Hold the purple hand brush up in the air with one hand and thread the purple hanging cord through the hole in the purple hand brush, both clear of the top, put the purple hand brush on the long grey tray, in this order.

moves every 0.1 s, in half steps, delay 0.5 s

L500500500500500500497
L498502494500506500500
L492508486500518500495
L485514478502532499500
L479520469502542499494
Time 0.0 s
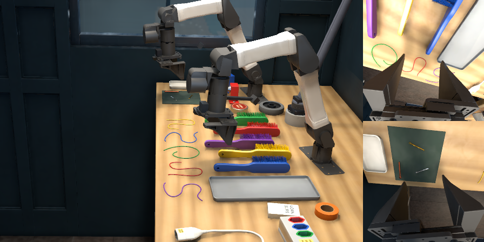C524 R503676761503600501524500403075 L540677617501600501525500403075

L476522462503550501500
L473524459503556501494
L472524455503558501500
L472526455503558501494
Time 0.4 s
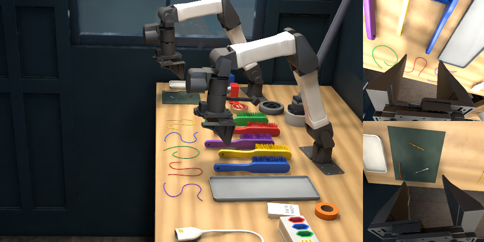C524 R503676761503600501524500403075 L539678615502600501514501401067

L474526455503560501500
L474526456501560502494
L473526459503558503500
L471526458503558501494
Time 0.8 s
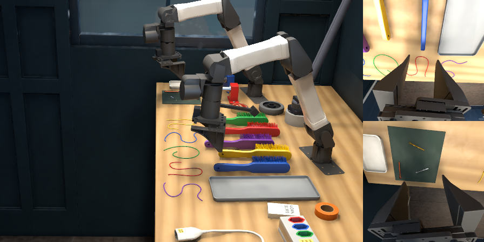C524 R503676761503600501524500403075 L535682608503600502479502402055

L469524454503558501500
L470522452503560501495
L474522455503556501500
L476522460501552502500
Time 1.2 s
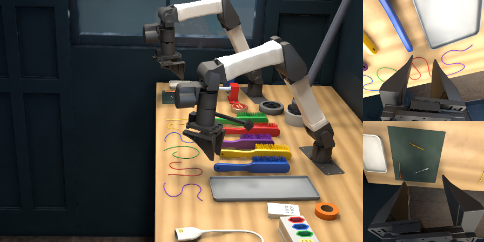C524 R503676761503600501524500403075 L531686601503600502448503415043

L481520469501542502500
L483516474501532502500
L489512483500520500500
L494508491500508500497
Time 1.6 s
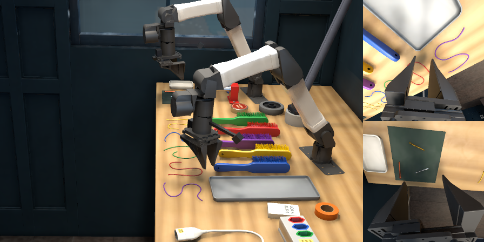C524 R503676761503600501524500403075 L526690593504600503419505441032

L498504494500502500497
L498502494500500500497
hold
hold
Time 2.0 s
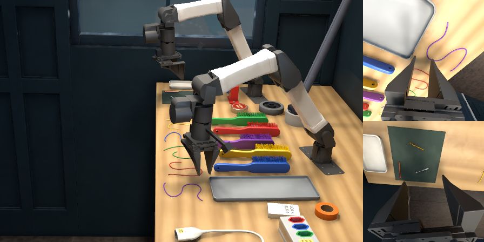C524 R503676761503600501524500403075 L523693588504600502407505464032

hold
hold
L494524496501500502495
L490546495501500502494
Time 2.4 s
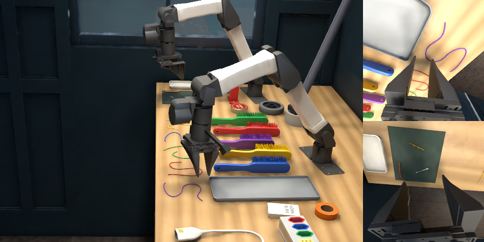C524 R503676761503600501524500403075 L522693587504600502406505466029

L490554497
L495550498502500499500
L499544496
L500540500
L502538499
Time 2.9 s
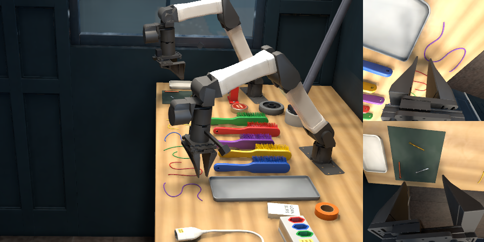C524 R503676761503600501524500403075 L521695587503600502406504466023

L502542499502500499477
L500544500
L495544498
hold
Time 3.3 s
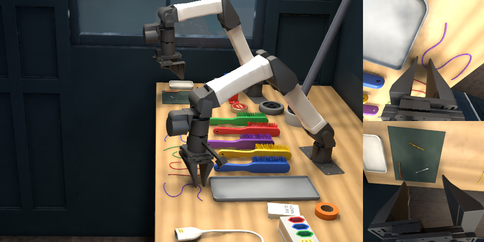C524 R503676761503600501524500403075 L520703587503600503406503466023

hold
hold
R501492491494500500500 L482530492501498508500
R502482482486500503496 L484514493504496511500
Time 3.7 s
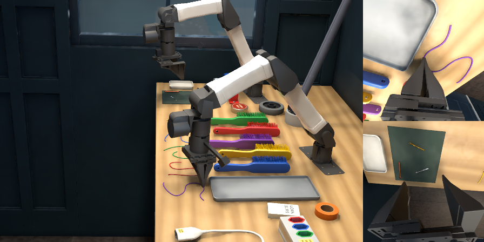C524 R503676761503600501524500403075 L523703588506600504406507465000

R501468470477498507500 L490488495507490517500
R504456460471498509496 L491460499511484522500
R503450454466498511500 L483426505515476526500
R503450454463498510497 L469402510517470532500
R504448449461498511500 L458390512521464537500
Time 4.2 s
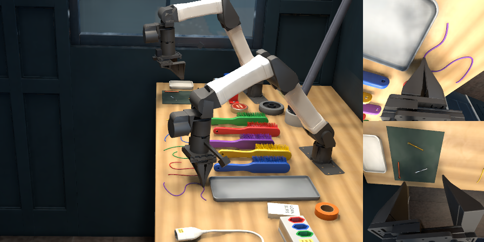C524 R504676760504600498523497403075 L523703588505600504407506465000

R503448447463498510497 L452390515525460537500
R502448450463498510500 L451392513529458536500
R501448452463498510496 L452394515531456535500
R502446445463498510500 L453394518531456535500
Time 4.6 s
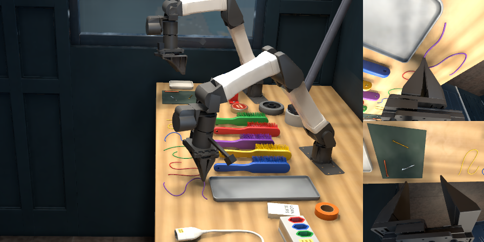C524 R504669753499598480525481405064 L522696589493599513411500454000

R504446445462498508497 L455394528532456533500
R507448441464496506500 L460394550534458525500
R512452437465492503497 L471402567536460516500
R515454434466490501500 L485422592538468504500
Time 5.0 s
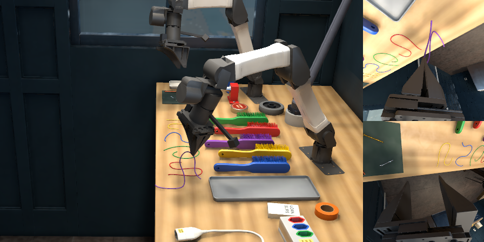C524 R505660743494590457528460413057 L512676592466591524428491432000

R515456434467490498497 L496444611538476494500
R515458434469490497500 L503460621537482485500
R515460434473488496497 L508470624537486484500
R514462432474486495500 L510472625538488481500
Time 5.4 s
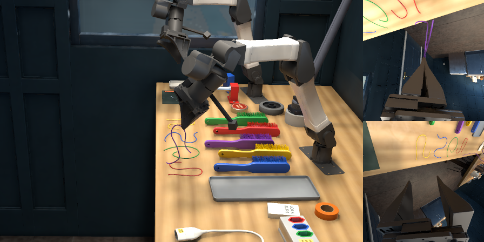C524 R506649731492575435533440427051 L504656600442576529454500411000

R513464428474486495497 L515470625537490479500
R513466428474486495500 L516468627536490477500
R513466428474484493497 L514464630537490475500
R513466430476484492500 L510464629537492473500
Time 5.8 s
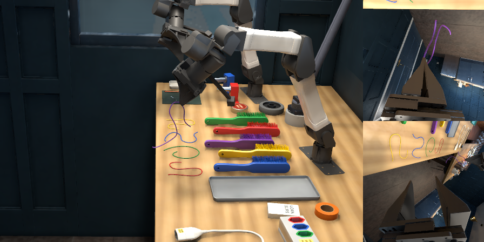C524 R508643720497563422535428441045 L504650619443573538467522408000

R513466430476484492500 L509464627537492473500
R516468436476486494500 L507472616533494474500
R513470441479488495497 L507480600529494476500
R511476453483490496500 L503486578523494482500
